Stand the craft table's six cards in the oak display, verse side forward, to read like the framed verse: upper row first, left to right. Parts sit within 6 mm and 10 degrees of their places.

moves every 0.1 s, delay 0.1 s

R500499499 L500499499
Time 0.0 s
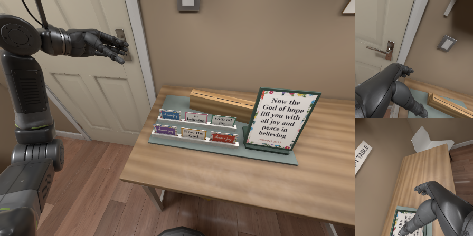C547 R597544299493547588589542484096t515488623i521606624m504606625r487607622l472604602e631524208 L457544362584553513516499401096t515512623i521394624m504394625r487393622l472396602e403587298

R500495498e497492495 L500495498e498495498
R499487497501500500500e492475488 L499486497501500500500e495486495
R499477497e487458482 L498476497e493475492
R499472497e485450482 L498471497e493469492
R499472498e484450484 L500472498e495468493
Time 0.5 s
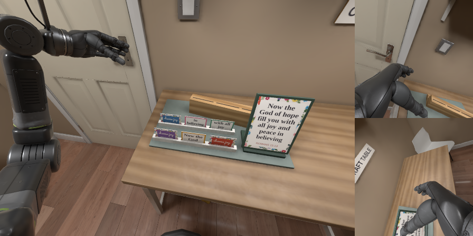C546 R598544300493547588590542485096t515488623i521606624m504606625r487607622l472604602e629519205 L457543363584553513516500401096t515512623i521394624m504394625r487393622l472396602e401586299

R500476500e485453488 L501476500e497472493
R501481501e486457491 L501482502e497476491
R501489502499500500500e489464495 L500491503e496483490
R501497501e492479498 L500499502499500500500
hold
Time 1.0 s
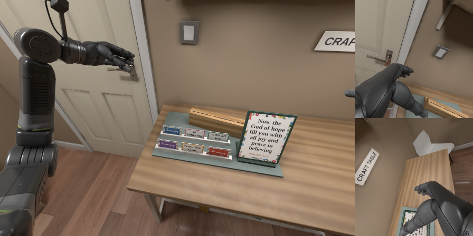C542 R600547308494547588589542484096t515488623i521606624m504606625r487607622l472604602e623510207 L459546372584553513515500401096t515512623i521394624m504394625r487393622l472396602e401587303

hold
hold
hold
hold
B499499495
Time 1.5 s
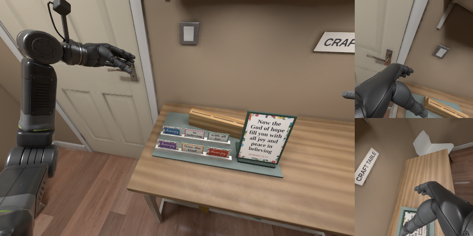C542 R600547308494547588589542484096t515488623i521606624m504606625r487607622l472604602e622509207 L459547372584553512515499401096t515512623i521394624m504394625r487393622l472396602e401587302

B497498485
B495496472
B493494460
R501499498 B492493450
B490492440
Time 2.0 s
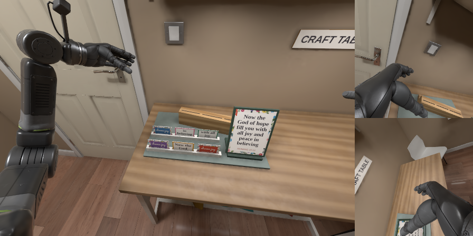C542 R600547308494548588589542484096t515488623i521606624m504606625r487607622l472604602e623509206 L459547372584553512515499401096t515512623i521394624m504394625r487393622l472396602e402587302

B488490433
B487489427
B487489425
B486489421
B486489421
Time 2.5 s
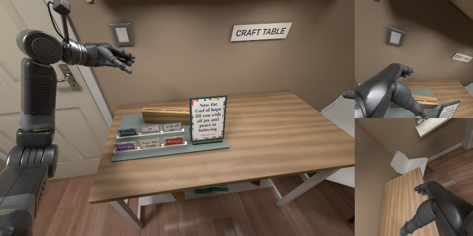C542 R600547308494547588589542484096t515488623i521606624m504606625r487607622l472604602e622509211 L459547372584553512515499401096t515512623i521394624m504394625r487393622l472396602e398587300

B486490423
B487490427
B488491433
B490492440
B491493449
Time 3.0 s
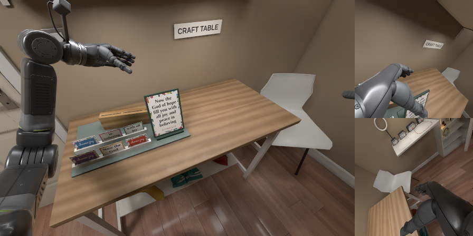C542 R600547308493547588589542484096t515488623i521606624m504606625r487607622l472604602e622509210 L459547372584553512515499401096t515512623i521394624m504394625r487393622l472396602e399587301

B493494459
B495495471
B497497482
hold
hold
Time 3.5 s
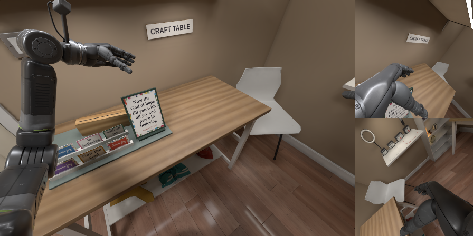C542 R600547308493547588589542484096t515488623i521606624m504606625r487607622l472604602e622509207 L459547372584553513515499401096t515512623i521394624m504394625r487393622l472396602e401587302

hold
hold
hold
hold
hold
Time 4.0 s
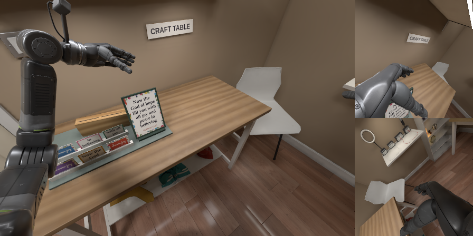C542 R600547308494547588589542484096t515488623i521606624m504606625r487607622l472604602e622509207 L459547372584553513515499401096t515512623i521394624m504394625r487393622l472396602e401587302

Li499500500m500510500r500504501
Li497500500m500534493r500524499l501512505
Li495500500m501555471r501557481l504543504
Li495500500m502548457r502559455l507562480
Lm502526462r503537450l505549456
Lm501507480r501511468l502521457
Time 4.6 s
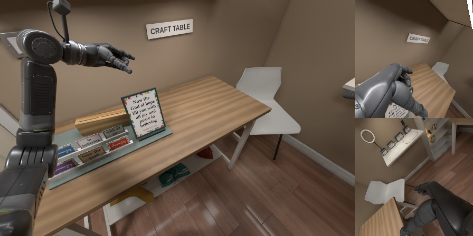C542 R600547308494547588589542484096t515488623i521606624m504606625r487607622l472604602e622509207 L459547372584553513515499401075t515512623i516395624m505449598r488450602l476441604e401587302

Lm500502493r501501489l500501476
Lm500500495r500500497l501500495
Lr500499496l501499497
hold
Lr500500498l500500498
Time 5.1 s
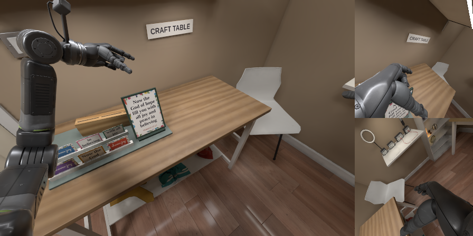C542 R600547308494547588589542484096t515488623i521606624m504606625r487607622l472604602e622509207 L459547372584553513515499401072t515512623i515395624m506456575r490460569l479462562e401587302

Lr500500499
hold
hold
Ll500499500
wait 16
L503500500501500503500t500496501i500510502
L506500500503500507500t500490502i500516502
L510500501505501511500t500489501i500516501
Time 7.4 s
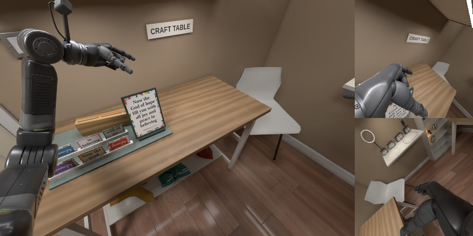C542 R600547308494547588589542484096t515488623i521606624m504606625r487607622l472604602e622509207 L460547372582555513516500401066t515510624i515401625m506456574r490460566l478461559e401586302

L513501501506501514500t500487500i500511500
L515502501508501516500t500490500i500511500
L516502500509500518500t500489500i500512500
L516502500509500519500t500488500i500511500
L515502500510500519500t500490500i500511500
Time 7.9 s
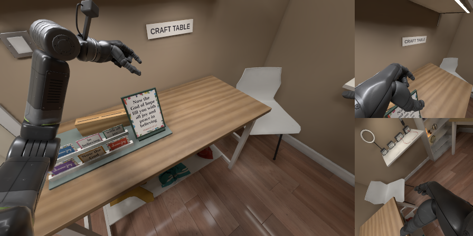C542 R600547308494547588589542484096t515488623i521606624m504606625r487607622l472604602e622509207 L466549373565573520512516402037t515491625i515422626m506456574r490460566l478461559e403582305

L515503500510501518500t500490500i500506500
L515504499510501517500t500491500i500505500
L515504499511500517500t500501500
L514504499511500517500t500494499i501510498m500500499r500500499l501500499
L514504498512500517500t500498500i500501500m500501500r500499500l501500500
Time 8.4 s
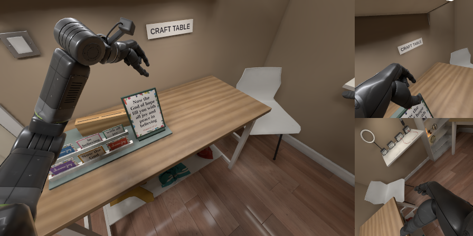C542 R600547308494547588589542484096t515488623i521606624m504606625r487607622l472604602e622508207 L473552373540585535503536407022t515481625i515431626m506456574r490460566l478461559e406578309

L513504498512501517500t500495500m500500501r500500501
L513505497512501517500t500494499i500502499m500500499r500500499
L513505497512501516500t500498500i500498500m500499500r500501500
L513506497513501516500
L512506497513501516500m500500501
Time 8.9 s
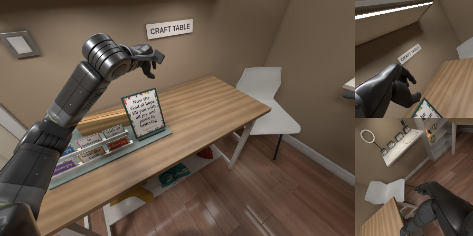C542 R600547308494547588589542484096t515488623i521606624m504606625r487607622l472604602e622509207 L478554373515584552489554417014t515474624i516434625m506456574r490460566l479461559e409577311

L512506496513502515500i499499500r500499500
L511506496514502515500
L510508495514503515500
L509509495514503515500
L509509495514504515500
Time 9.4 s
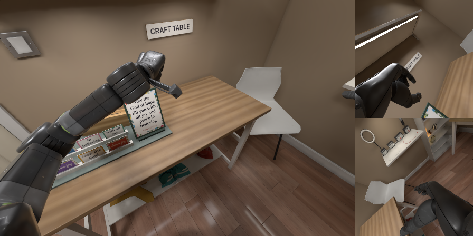C542 R600547308494547588589542484096t515488623i521606624m504606625r487607622l472604602e622509207 L484558372495570571469566432016t515475624i515432625m506456575r490460566l479461559e410578311

L509509494513505514500e493503495
L508509493513506514500e490502494
L506510493513508514500
L505511492512510514500
L503511491510511513500
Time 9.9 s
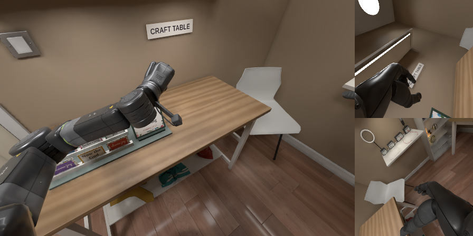C542 R600547308493547588589542484096t515488623i521606624m504606625r487607622l472604602e622509207 L488562370488549586445569453016t515475624i515432625m506456575r490460566l479461559e406580308

L501511490508513513500
L499512490505514513500
L497510489502515513500
L496509490499516513500
L494508490497517512500
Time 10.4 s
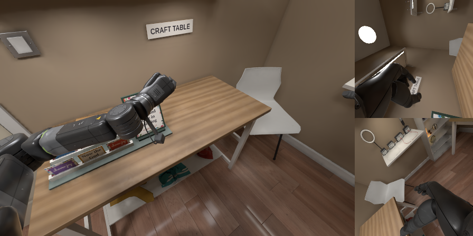C542 R600547308494547588589542484096t515488623i521606624m504606625r487607622l472604602e622509207 L488567365499539592422557476016t515475624i515432625m506456575r490460566l479461559e395578301

L493508490495516512500
L492508491494516512500
L491507492493515513500
L490506492492514513500
L490506492492514513500
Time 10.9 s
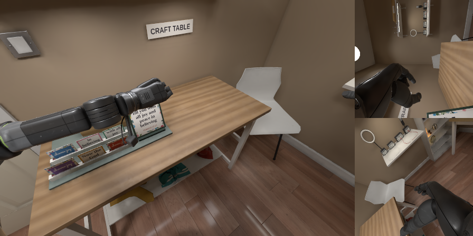C542 R600547308494547588589542484096t515488623i521606624m504606625r487607622l472604602e622509207 L485572360515549586407536495016t515475624i515432625m506456575r490460566l479461559e383566292

L490506492491514513500
L489506492491513513500
L489506492491513514500
L488507492492513515500
L488506492492513515500
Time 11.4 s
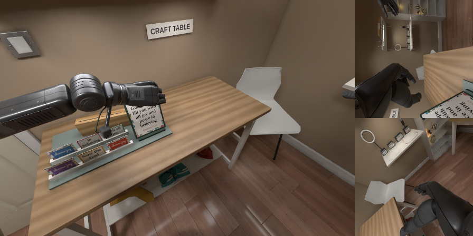C542 R600547308494547588589542484096t515488623i521606624m504606625r487607622l472604602e622509207 L480576356520564574402514514016t515475624i515432625m506456575r490460566l479461559e379554288

L487507491492513515500
L486507491492513515500
L484507491493513515500
L482507492493513515500
L479509492493513515500
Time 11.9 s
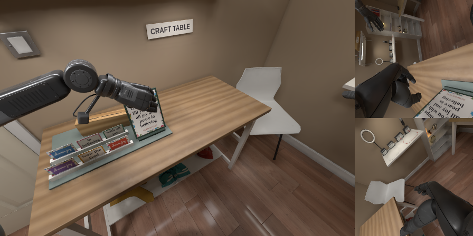C542 R600547308494547588589542484096t515488623i521606624m504606625r487607622l472604602e622509207 L472580351516578561407492535016t515475624i515432625m506456575r490460566l479461559e380552290

L476510492494514514500
L472511491494515514500e499497499
L466513491494516512500e497499496
L461515492493516510500e495500493
L456517495491517506500
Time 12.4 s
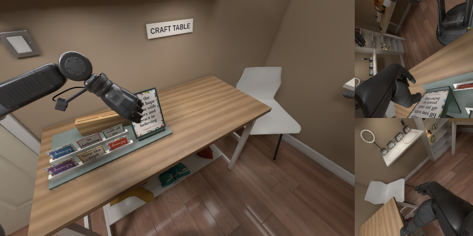C542 R600547308494547588589542484096t515488623i521606624m504606625r487607622l472604602e622508207 L458586346512587548423477560016t515475624i515432625m506456575r490460566l479461559e381550290

L452517497490517503500
L449518500487516501500
L450517503486514500500
L455516506485510502500
L461515508486507504500
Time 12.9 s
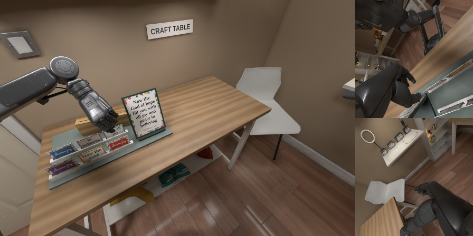C542 R600547308494547588589542484096t515488623i521606624m504606625r487607622l472604602e623509207 L436595344519594528442488580016t515475624i515432625m506456575r490460566l479461559e379554287

L470511508488504505500
L480507506491502505500e511498515
L490503504
L497500502499500502500
hold
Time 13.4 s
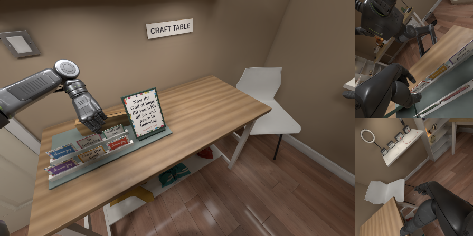C542 R600547308494547588589542484096t515488623i521606624m504606625r487607622l472604602e622508207 L421600346515598509448501586016t515475624i515432625m506456575r490460566l479461559e383554293

hold
hold
L498500494499499499500
L494500487498498498500
L489506480498497496500
L487512476497496494500
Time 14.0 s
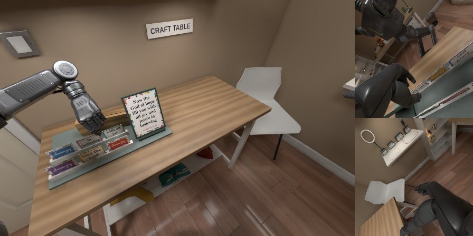C542 R600547308494547588589542484096t515488623i521606624m504606625r487607622l472604602e622508207 L420600344516598508447502585016t515475624i515432625m506456575r490460566l479461559e382554291

L486517475496495493500
L488519476496496494500
L491517482498497496500
L494514488499498497500
L498507494
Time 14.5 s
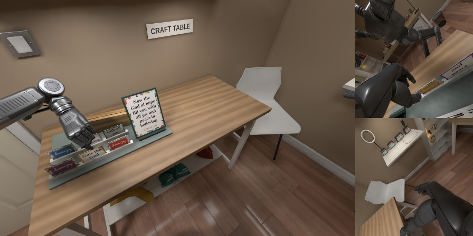C542 R600547308494547588589542484096t515488623i521606624m504606625r487607622l472604602e623509207 L415609333525597504442511581016t515475624i515432625m506456575r490460566l479461559e375557280

L500502498
hold
hold
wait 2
L501498500
hold
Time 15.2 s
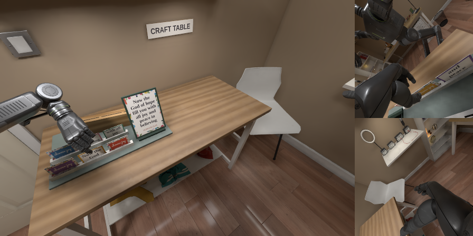C542 R600547308494547588589542484096t515488623i521606624m504606625r487607622l472604602e623509207 L414611331526596504442513580016t515475624i515432625m506456575r490460566l479461559e374558279

hold
hold
L501503500499500500500t500494500i500504500
L501507499
L501510499t500495500i500505500
L501510499t500495500i501505500
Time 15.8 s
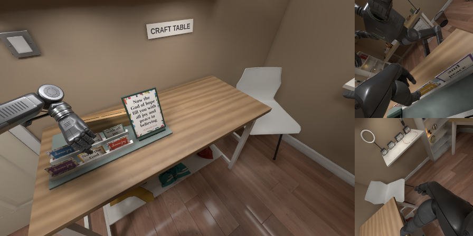C542 R600547308494547588589542484096t515488623i521606624m504606625r487607622l472604602e622509207 L414612331527596503442513580010t515470625i515435625m506456575r490460566l479461559e374558279

L501508500t500496500i501505500
L500505500t500495500i501505500
L500502500t500495500i500505500
Lt500495500i500505500
Lt499495500i500505500
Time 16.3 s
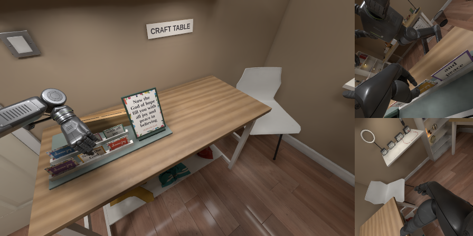C542 R600547308494547588589542484096t515488623i521606624m504606625r487607622l472604602e623509207 L414616331526596503442513580000t515463625i516442626m506456575r490460566l479461559e374559279

L501499500t500495500i501505500
Lt500498500
Lt501495498i501506498m500500499r500500499
L501495500t501490496i501510496m500500497r500500497l500500497
L501491500t501488495i502511495
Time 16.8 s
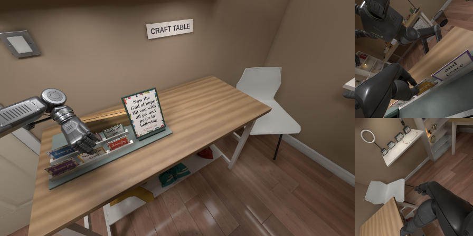C542 R600547308494547588589542484096t515488623i521606624m504606625r487607622l472604602e622509207 L414616331526596503442513580000t515460625i517447626m506456574r490460566l479461559e374559280

L500485501i502510496m500500497r500500497
L500483500t501489496m500500497r500500497l501500498
L500488500i501511496m500500497l501499498
L501495500m500500497r500500497l501499498
Lm500500497r500500497l500500498
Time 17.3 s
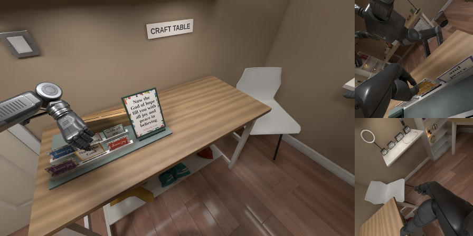C542 R600547308494547588589542484096t515488623i521606624m504606625r487607622l472604602e622509207 L414610331527596503442513580000t515458624i516447625m506456569r490460561l479460555e374558279

hold
Lm500500497r500499497l500500498
L500498500501498500500
L500496500502495500500m500500497l500499498
L500494500504491500500
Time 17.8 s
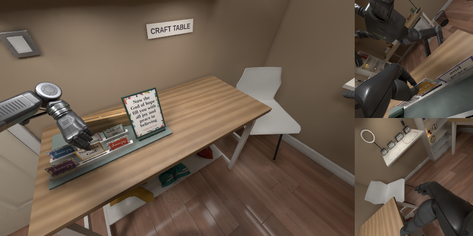C542 R600547308494547588589542484096t515488623i521606624m504606625r487607622l472604602e622509207 L414609331526596504440513579000t515459624i516448625m506456565r491459557l479460552e374558279

L501492501505488501500m500499498r499499499l500499499
L500491502505484500500
L500489502505482499500
L500489503504481499500
L501489503503481499500
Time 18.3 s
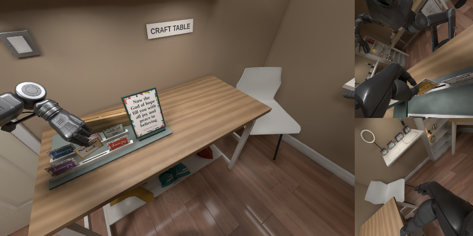C542 R600547308494547588589542484096t515488623i521606624m504606625r487607622l472604602e623509207 L414605333523595519422507562000t515459624i516448625m506455563r490458556l478459551e370556270

L502489504503480498500
L502488504502480498500
L502488505501480498500
L502489505500480497500
L502489505500480497500
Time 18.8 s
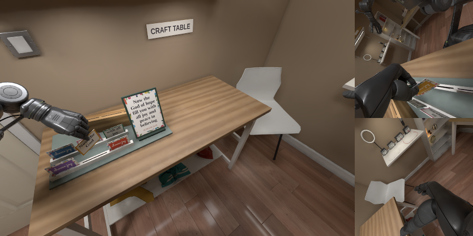C542 R600547308494547588589542484096t515488623i521606624m504606625r487607622l472604602e623509207 L414600336517594529405508532000t515459624i516448625m506455563r490458556l478459551e367555260

L502489505500481497500
L502489506499480498500
L502489506499480498500e497502487
L502489506499480498500
L502488506499480497500
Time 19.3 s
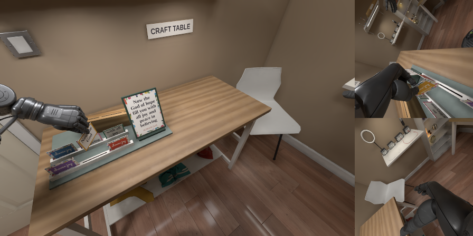C542 R600547308494547588589542484096t515488623i521606624m504606625r487607622l472604602e623509207 L414595338511594533401512497000t515459624i516448625m506455563r490458556l478459551e366554252

L503489506498480498500
L503489507498480498500
L503489507498481498500
L503489507498480498500
L503488507498480499500
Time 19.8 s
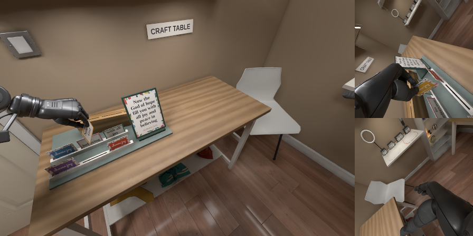C542 R600547308494547588589542484096t515488623i521606624m504606625r487607622l472604602e623509207 L415589342503595532408515463000t515459624i516448625m506455563r490458556l478459551e365554248

L503488507499480499500
L503488508499480499500
L503489508499480499500
L504489508499480499500
L504489508499480499500
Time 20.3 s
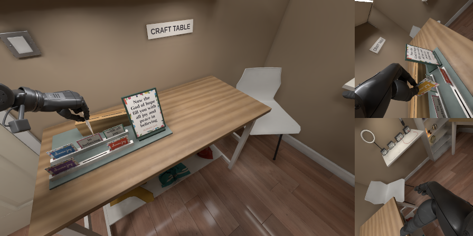C542 R600547308494547588589542484096t515488623i521606624m504606625r487607622l472604602e623509207 L415584345495595529425516436000t515459624i516448625m506455563r490458556l478459551e365553248

L504489508499480499500
L504489509499479499500
L504488509499479499500
L504488509499479499500
L504488509499480500500
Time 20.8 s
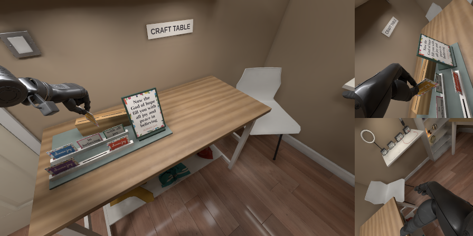C542 R600547308494547588589542484096t515488623i521606624m504606625r487607622l472604602e623509207 L416578349486596524456515411000t515459624i516448625m506455563r490458556l478459551e366553255

L504488510499480500500
L504488510500480500500
L504488511500480500500
L505488511500480500500
L505488511500480500500e514496534
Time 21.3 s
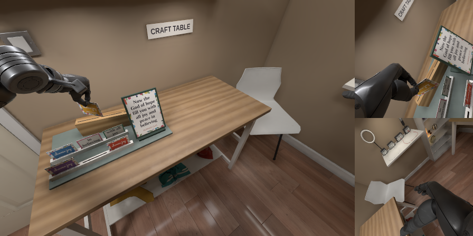C542 R600547308494547588589542484096t515488623i521606624m504606625r487607622l472604602e622509207 L418573354479596517489515402000t515459624i516448625m506455563r490458556l478459551e370554269

L505488511500480500500
L505487512500480501500
L506488513500480501500
L506487515500480500500
L508485519500482500500
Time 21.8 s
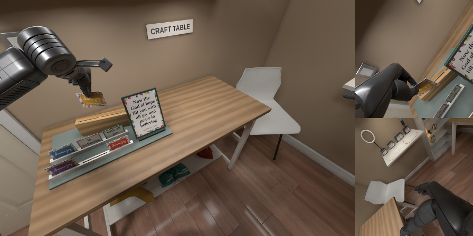C542 R600547308494547588589542484096t515488623i521606624m504606625r487607622l472604602e622508207 L420567359475596509525515404000t515459624i516448625m506455563r490458556l478459551e378552286

L512483526500486500500
L517485535500491501500
L523494542e536490533
L527509542t502490497r500499500
L527526537
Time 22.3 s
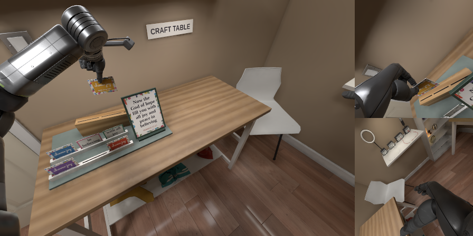C542 R600547308494547588589542484096t515488623i521606624m504606625r487607622l472604602e622509207 L428562376474596503542514410000t515459624i516448625m506455563r490458556l478459551e393549303

L524541528
L521549520
L518551513
L515548509e508518505
L512540505
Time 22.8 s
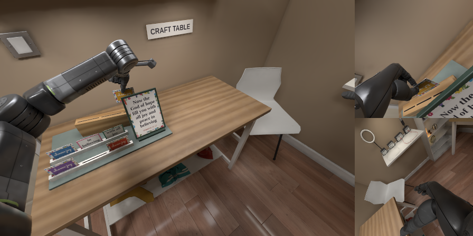C542 R600547308494547588589542484096t515488623i521606624m504606625r487607622l472604602e622508207 L439584387473596503541514410000t515459624i516448625m506455563r490457556l478459551e404556311

L509531503
L505519501
hold
hold
hold
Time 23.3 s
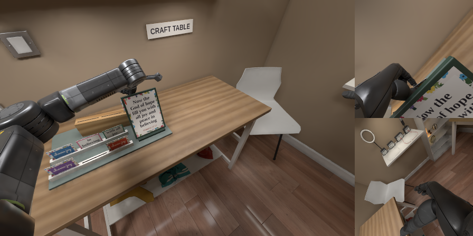C542 R600547308494547588589542484096t515488623i521606624m504606625r487607622l472604602e622509207 L442595389473596504541515410000t515459624i516448625m506455563r490457556l478459551e406561312

L500499499
hold
hold
L499499499
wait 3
L499500499
L499501499
L499502499
L499502499
L499502499
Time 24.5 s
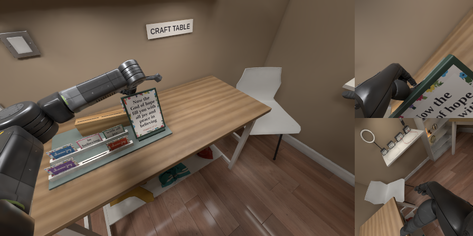C542 R600547308494547588589542484096t515488623i521606624m504606625r487607622l472604602e622509207 L442596389473596504541515410000t515459624i516448625m506455563r490457556l478459551e406561312

L499503499
L500504499
L500504500
L500504500
L500504499
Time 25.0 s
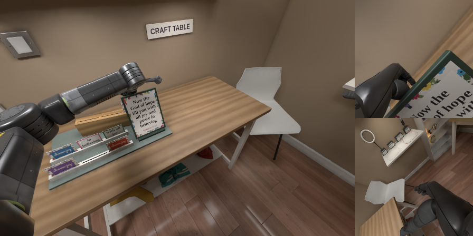C542 R600547308494547588589542484096t515488623i521606624m504606625r487607622l472604602e622509207 L442598389473596504541515410000t515459624i516448625m506455563r490457556l478459551e406562312

L500503499
hold
hold
hold
L500499499499500500500t501494498i501505498
Lt500501500i500501500
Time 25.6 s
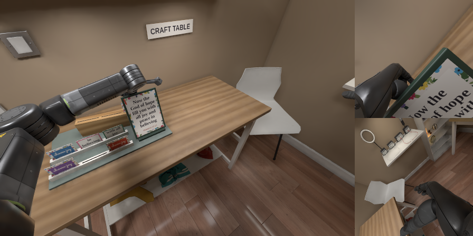C542 R600547308494547588589542484096t515488623i521606624m504606625r487607622l472604602e622509207 L442599389473596504541515410000t515459624i516448625m506455563r490457556l478459551e406563312

L500498499i500499500
Lt500502500i500499500
Lt500502500i500498500
L499497499t500503500i499497500
L499493499t500509500i499491500m500501504r500501502l500500502
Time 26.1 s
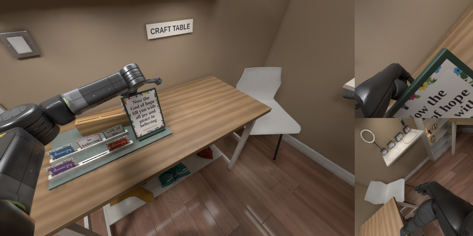C542 R600547308494547588589542484096t515488623i521606624m504606625r487607622l472604602e622509207 L442599389473596502541514410000t515461624i516446626m506455563r490457556l478459551e406563312

L500489499t500512500i499491500r500502506l500501503
L500486499t500511499i499493500m500501508l501502506
L499483499t500508499m500500505
L493481498i500498500m500499504r500500502l500500503
L486481495t501502500m500500502r500500502l500500502
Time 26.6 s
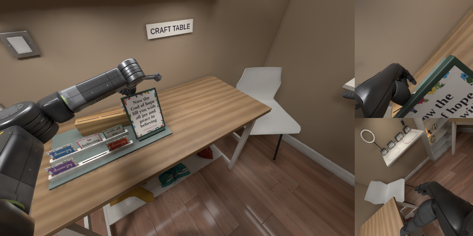C542 R600547308494547588589542484096t515488623i521606624m504606625r487607622l472604602e622509207 L442594389473596503541514410013t515474624i515436626m506457570r490459562l479460556e406561312

L476481490501499498500t501500500m500500502r500500502l500500502e480491488
L469480484501499496500t501498501m500500502r500500502e471491481
L461483476502498492500t500496501m500500502r500500502e461495471
L457489470503497489500t500496501e455499461
L455497466504496486500t499497500
